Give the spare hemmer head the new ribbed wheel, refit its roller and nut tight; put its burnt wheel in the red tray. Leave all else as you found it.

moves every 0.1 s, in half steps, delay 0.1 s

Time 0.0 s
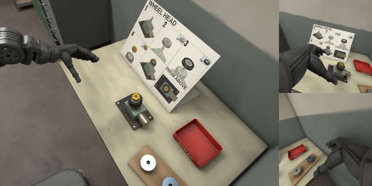C555 R504616237533563570591499458080t513490603i518589604m503590605r489590602l476588586e406582175 L466605345571564469460501409081t513510603i518411604m503411605r489410602l476412586e357592310

hold
B500503499
B501510495
B503521490
B504531484
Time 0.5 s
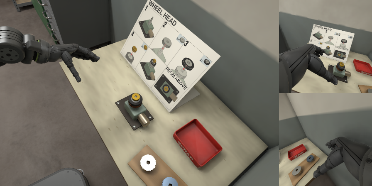C555 R503617237534563570590500457080t513490603i518589604m503590605r489590602l476588586e405582177 L466605346570564469459501409081t513510603i518411604m503411605r489410602l476412586e356592311

B505540480
B506548476
B508555473
B509559471
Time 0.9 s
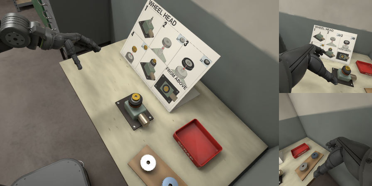C555 R495616249538563568588499452080t513490603i518589604m503590605r489590602l476588586e395582192 L465605359568564464453501412081t513510603i518411604m503411605r489410602l476412586e354592329

B509561470
B509562469
B508562469
B508559471
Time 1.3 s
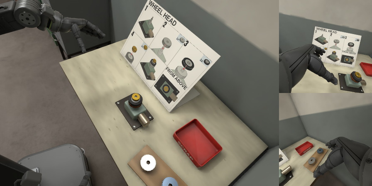C555 R486616266544563564583499444080t513490603i518589604m503590605r489590602l476588586e381582217 L467605378565564458445501416081t513510603i518411604m503411605r489410602l476412586e353592357

B507555473
B507549476
B505541480
B504531485
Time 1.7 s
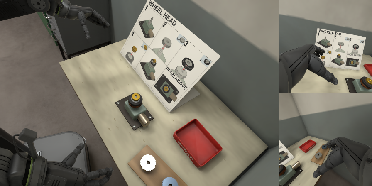C555 R479616281549563560578499438080t513490603i518589604m503590605r489590602l476588586e370582241 L468605395561563453439500421081t513510603i518411604m503411605r489410602l476412586e354592384

B503522489
B502511494
hold
hold
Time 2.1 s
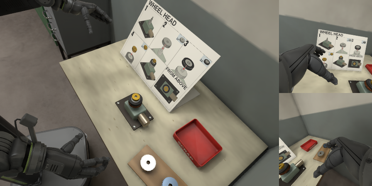C555 R477616286550563559577499436080t513490603i518589604m503590605r489590602l476588586e366582252 L470606400560564451437500422081t513510603i518411604m503411605r489410602l476412586e355592394

hold
hold
hold
hold
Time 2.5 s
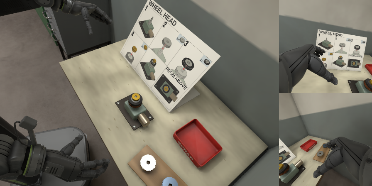C555 R477616285550563559577499436080t513490603i518589604m503590605r489590602l476588586e366582252 L470605399560564452437501422081t513510603i518411604m503411605r489410602l476412586e355592394

hold
hold
hold
Li499500500m500507500r500502500
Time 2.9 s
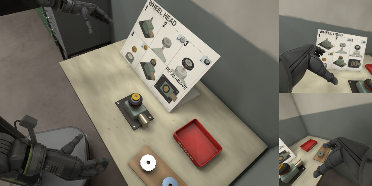C555 R477616286550563559577499436080t513490603i518589604m503590605r489590602l476588586e366582252 L470605400560564452437501422081t513510603i518411604m503411605r489410602l476412586e355592394

Li497500500m500525495r500521501l501508504
Li496500500m501544478r501546487l503534504
Li496500500m502542461r502549465l506552486
Lm501524465r502531455l505542463
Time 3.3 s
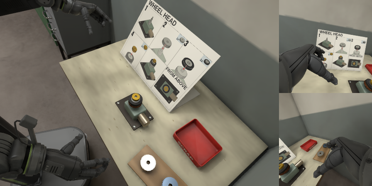C555 R477616286550563559577499436080t513490603i518589604m503590605r489590602l476588586e366582252 L470605400560564452437501422068t513510603i514411604m504449591r490447596l478437592e355592394

Lr501510469l502519464
Ll500502479
Lm500501498r500500496
Lm500500499
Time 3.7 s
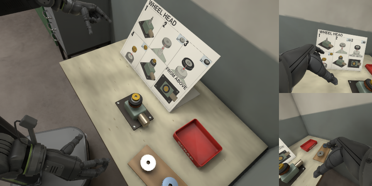C555 R477616286550563559577499436080t513490603i518589604m503590605r489590602l476588586e366582252 L470605400560564452437501422061t513511603i513411604m505463563r491467557l482468552e355592394

Ri499500500m500493500r500498500 Ll501500499
Ri497500500m500474495r500479500l501492504
Ri496500500m501456478r501454487l503466504 Ll500500499
Ri496500500m502458461r502451465l506448486
Rm501476465r502469455l505458463
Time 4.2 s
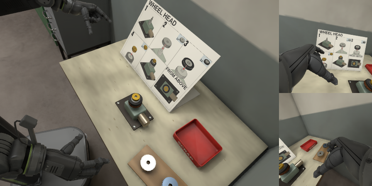C555 R477616286550563559577499436072t513490603i515589604m504560598r490564601l478574591e366582252 L470605400560564452437501422061t513511603i513411604m505463562r492466555l482468551e355592394

Rr501491471l502481464
Rr500499488l500498479
Rm500500498r500500496
R502500501t500503501i500492502l501501497 L502502496t500497501i500508502
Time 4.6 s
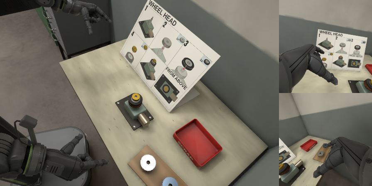C555 R477616286550563559577499436060t513489603i513589604m505536563r491534558l482532553e366582252 L470605400560564452437501422061t513511603i513411604m505463562r492466555l482468550e355592394

R507502503500494500500t500508501i500491501 L510508487496504498500t500491501i500509501
R516506509497488501500t500510501i500492501e533510460 L520518474493508495500t500489501i500508501
R529512519497478501500t500507502i500492501e561516435 L536534450487514490500t500494500i500505500
R543518527497470501500t501525501i502473499m500500498r500500498l500500498e587520420 L551548431482520486500t500496500i500504500
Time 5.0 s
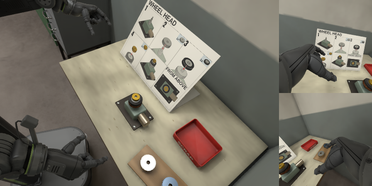C555 R478617286549563560578499438048t513497605i513580605m505537563r492534556l482533550e368582250 L471606398560562450436500423048t513502605i513420605m505463562r492466555l482468550e356592394

R553520534497464503500t500504500i500495500m500500499r500500499l500500499 L563558414477526482500t500493501i500507501
R557522535495460502500t501522498i501482498m500500498r500500499l500500499 L569564405474528480500t501474498i502525498m500500498r500500498l501499498
R558522538495458502500t499489498i499516499m500500501r500500501l500500501 L570566402474528480500t500494500i500506500m500500499r500499500l501500500
R560522539495456502500 L570568402474528480500t501482497i501516497m500500498r500500499l500500499
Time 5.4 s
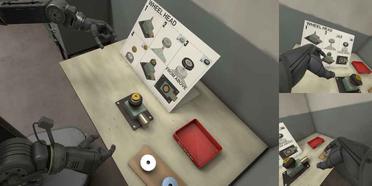C555 R485620292537565567588499453026t513512606i513564606m505537561r492534554l482533549e383586237 L480615385558550436426498432030t513490605i513433606m505463562r492466555l482467550e363595396

R560522539495456502500 L571568400474530480500t499512500i499486500m500500501r500500501l500500501
R560522539494456504500 L570568402473530482500t499513500i499486500
R558522538494456504500 L566570411475528483500
R558520538492456503500 L560568426478524484500
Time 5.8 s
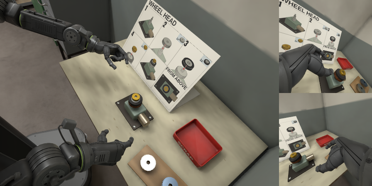C555 R494624299519567572597499476043t512501605i513578605m505537562r492534555l482533550e406585226 L492625366550532420416498446031t513491605i513430606m505463562r492466555l482467550e380595406

R557520535493458501500 L548556449484518487500
R552518531495462502500 L533538464489514491500
R539512521497470501500 L518518477493510495500
R525506513497480501500
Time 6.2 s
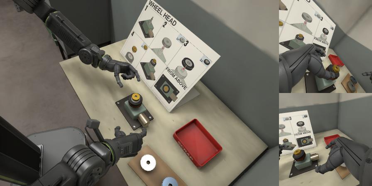C555 R504628305501570572600500499045t512500604i513579605m505537562r492534555l482533550e429580221 L501634355543519412410500456040t512497604i512425605m505463562r492466555l482467550e405589414

R514502508498488499500
R506500507498492499500
R502500505
R501500503
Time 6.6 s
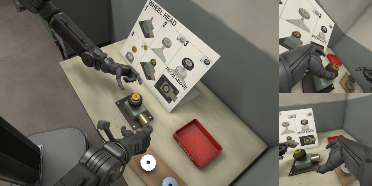C555 R507629307494570571600500508045t512500604i513579605m505537562r492534555l482533550e439576221 L502635354541517410409500458040t512497604i512425605m505463562r492466555l482467550e409588413

hold
hold
hold
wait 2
R496498500 L496498500
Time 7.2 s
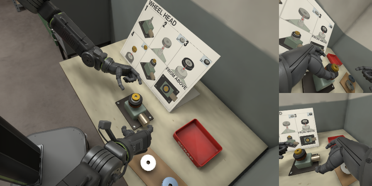C555 R507629307493571570600500509045t512500604i513579605m505537562r492534555l482533550e440575221 L502635354541517410409500458040t512497604i512425605m505463562r492466555l482467550e409588413

R496496500
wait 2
L497498501
R497500501
hold
L497498501
R497498501
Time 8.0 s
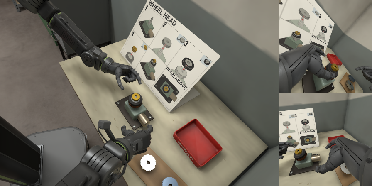C555 R507629307493571570600500509045t512500604i513579605m505537562r492534555l482533550e439575221 L502635354541517410409500458040t512497604i512425605m505463562r492466555l482467550e408588413

Re506500496 Le496508500
Re507504494 Le492514503
Re506510492 Le489522506
R497496501e504516491 L498496499e485526509
Re504520491 Le485532511
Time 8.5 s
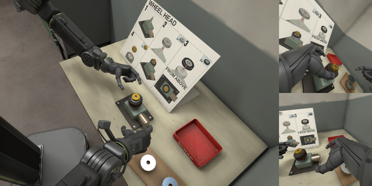C555 R507629307493571570600500509045t512500604i513579605m505537562r492534555l482533550e440576220 L502635354541518410409500458040t512497604i512425605m505463562r492466555l482467550e407590413

Re505524489 Le482538512
Re506528487 Le481544509
Re506530487 Le477550508
Re508530486 L497498501e474556504
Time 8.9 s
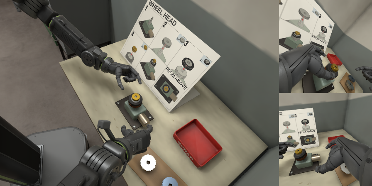C555 R507629308493571570600500509045t512500604i513579605m505537562r492534555l482533550e440580218 L502635354541518411409500458040t512497604i512425605m505463562r492466555l482467550e404596415

Re508532486 Le473560502
Re510532487 Le471564496
Re510532487 Le472566490
Re510532487 Le473568486
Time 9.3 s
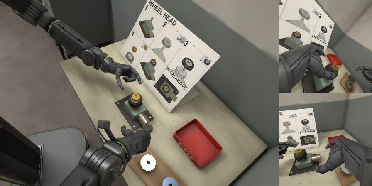C555 R507629307494571570600500509045t512500604i513579605m505537562r492534555l482533550e441585216 L502635354541518411409500458040t512497604i512425605m505463562r492466555l482467550e400606415

Re509532489 Le475570483
Re511532489 Le476572479
Re511532489 Le480572476
Re511532489 Le482570475
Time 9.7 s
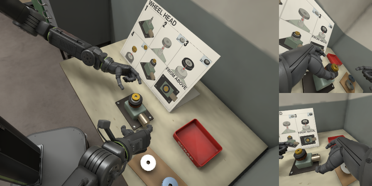C555 R507629308494571570600500509045t512500604i513579605m505537562r492534555l482533550e442590214 L502635354541518410409500458040t512497604i512425605m505463562r492466555l482467550e395617413

Re510530491 Le487564479
Re509526493 Le491556481
Re509522495 L497500501e496548485
R497500501e508520497 Le497540488
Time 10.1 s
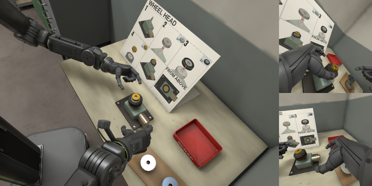C555 R507629307494571570600500509045t512500604i513579605m505537562r492534555l482533550e444595212 L502634354541518410409500458040t512497604i512425605m505463562r492466555l482467550e392628409

Re506516496
hold
R497500501
hold
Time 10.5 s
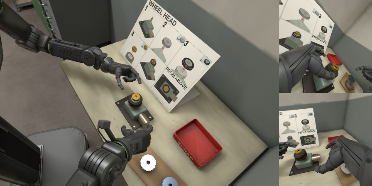C555 R507629308494571570600500509045t512500604i513579605m505537562r492534555l482533550e445597211 L502635354541518410409500458040t512497604i512425605m505463562r492466555l482467550e392634407

hold
L500500496500506500500t500496500i500504500
L505500489500512500500t500495500i500506500
L510502481501522498500
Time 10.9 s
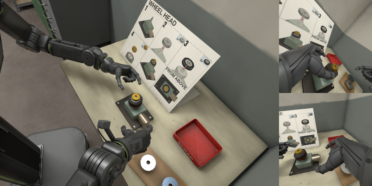C555 R507629308493571570600500509045t512500604i513579605m505537562r492534555l482533550e445597211 L502635353540517410408500460037t512495604i512427605m505463562r492466555l482467550e392634407

L515500470499530497500t500496500i500504500
L514498462499534497500e627386615
L517506481500528500500t500501500e638356614
L514512497503522503500t501488499i501514499m500500499r500500499l500500499e632352587
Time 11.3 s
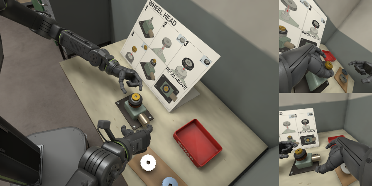C555 R507629308494571570600500509045t512500604i513579605m505537562r492534555l482533550e445598211 L504634346524516404403501476031t512491604i512432605m505463562r492466555l482467550e405624420

R498498499 L514512504503522503500t500498500i500501500m500500501r500500501l501500500
L512508492502530501500i500497500l501500500
L510506481502536501500t500502500i500495500m500500501r500500501l500500501
L507504473502538501500
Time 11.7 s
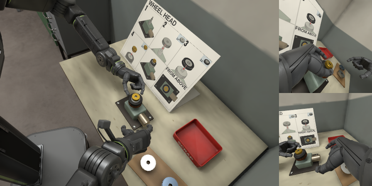C555 R507629308494571570600500509045t512500604i513579605m505537562r492534555l482533550e445598211 L506636345511516402401501489026t512488604i513434605m505463563r492466556l483467550e425602430

L505504474504534502500i500501500
L502502481504528502500
L498502488504520502500
hold
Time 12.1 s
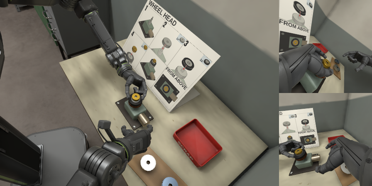C555 R507629307493571570600500509045t512500604i513579605m505537562r492534555l482533550e445598211 L507637341493517402400500507026t513487604i513434605m505463563r492466556l482467551e439591426

L497500497
hold
Lt500495500i500505500
hold
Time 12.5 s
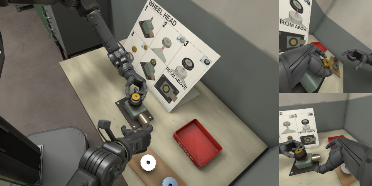C555 R507629308493571570600500509045t512500604i513579605m505537562r492534555l482533550e445598211 L506637341490518402401500510025t513487604i513435605m505463563r492466555l482467551e441588425

Li500505500
Lt500496500i500504500
hold
Lt500497499i500504499l500500499
Lt502481494i503520493m500500498r500500498l500500498
Lt504465485i506535483m500500497
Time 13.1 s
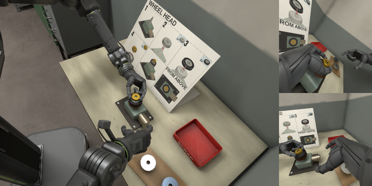C555 R507629308493571570600500509045t512500604i513579605m505537562r492534555l482533550e445598211 L506637341490518402401500510015t513480604i513441605m505463563r492466555l482467550e441588425

Lt506457475i508543472r500500498l501500498
Lt506458476i508540474m500500497r500500498l501499498
Lt505460479i507538478r500500498e493514501
L496498498t504467485i506533484m500500497r500500498l500500498e479534504
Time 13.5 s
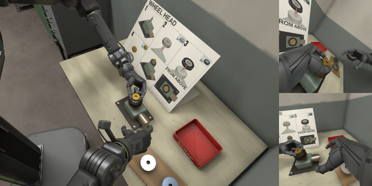C555 R507629307493571570600500509045t512500604i513579605m505537562r492534555l482533550e445598211 L507637341490518402401500511011t513477604i513444604m505463559r492465552l482467548e441588425

Lt502474490i504526490r500500498l500500498e467550506
L498498499498498499500t501483494i503519494m500500497e463558504
Lt501489497i502512496r500499498l500500498e462558501
Lt500492498i501509497m500500498e464556498
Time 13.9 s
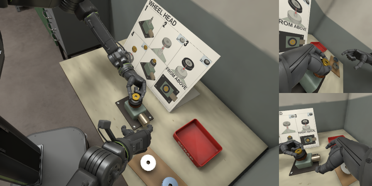C555 R507629308493571570600500509045t512500604i513579605m505537562r492534555l482533550e445598211 L507637341489518402401500511011t513477604i513444605m505463556r492465550l482466545e437594426

Lt500495499i500506498m500500498r500499498l500499498e466554494
Lt500496499i500505499m500499499r500500499l500499499e467552490
Lt501497500i501504500m500499500r500501500l500499500e468552488
L496500500500494500500t501486496i502514496m500500502r500501502l500500502e465550490
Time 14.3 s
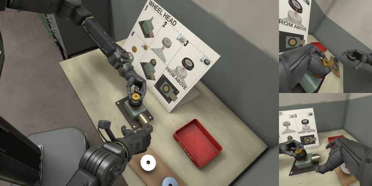C555 R507629308493571570600500509045t512500604i513579605m505537562r492534555l482533550e445598211 L507637341490518402401500510013t512479604i512443605m505463554r492464548l482465543e432603425

L496500500500478500500t504469487i506531486
L494500499498464499500t507455473i509543471r500500501l501500501
L494500499498454499500t507454469i510543467m500500499r500500499l500500499
L491500501497450501500t508452467i511543467m500499498
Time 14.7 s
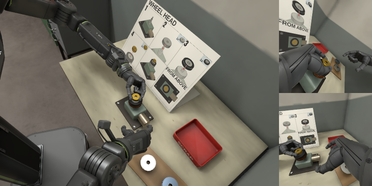C555 R507629307493571570600500509045t512500604i513579605m505537562r492534555l482533550e445598211 L507637340499518402400501502010t513478604i513446605m505463555r492464549l482465545e425610424

L491500501497448501500r500501499l500500498
L491498501497446501500r500501499
L491498501496446500500m500500499
L492498499495444502500e427580421
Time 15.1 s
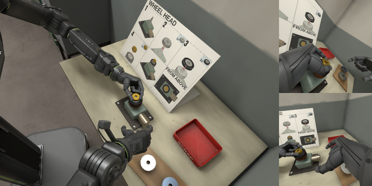C555 R507629307493571570600500509045t512500604i513579605m505537562r492534555l482533550e445598211 L507637340525519405403502475010t514477604i513446604m505462553r491462549l482465543e415620421

L492500499495444502500e430576409
L492500499496444500500e435570398
L492500499494446499500
L492498499494446499500
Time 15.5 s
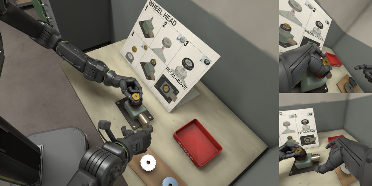C555 R507629307493571570600500509045t512500604i513579605m505537562r492534555l482533550e445598211 L507637341551519416415502448010t514477604i513446604m505462553r491462549l482465543e405631409

L492498499494446499500
L492498499496452500500t503467484i506531484r500501500
L494498499496466500500t500494499i501506499r500500501
Lt500501500i500499500r500500501
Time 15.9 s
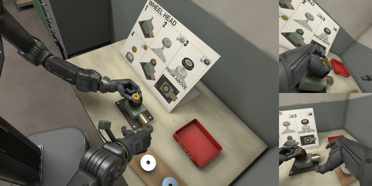C555 R507629307493571570600500509045t512500604i513579605m505537562r492534555l482533550e445598211 L507637341573519434433502426011t514477604i513446604m505462553r491462550l482465543e396639391

Li500498500r500500499
Lt501501499i500498499r500500499
Lt501501499i500498499
Lt500508500i500493500m500501503r500501501l500500501
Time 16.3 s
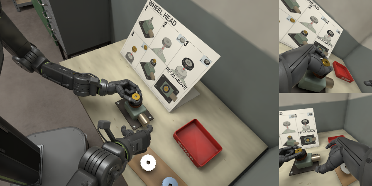C555 R507629307493571570600500509045t512500604i513579605m505537562r492534555l482533550e445598211 L507637341578518440439501421015t514480604i513442605m505462553r491461549l482465543e395641385

Lt499509500i500490500m500500505r500503503l500501502
Lt499506501i500493501m500500505r500504504l500501505
Lt499501500i500499500m500500505r500503504
L498498499504502502500t499496500m500501505r500502504l501501505e511498515
